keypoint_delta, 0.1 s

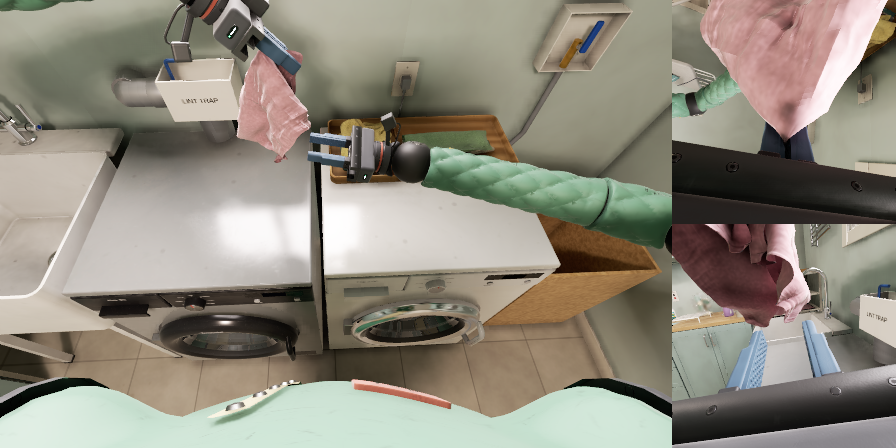R -43 455 490, -99 -16 4, 6 -9 99, 38. L -71 277 487, 66 74 14, -21 0 98, 2. Base. Head 0 56. Camera 723, 0 83 55, 100 0 0

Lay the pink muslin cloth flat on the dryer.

R500500498499501505501501504 L501499500498501499497501508 B500500500
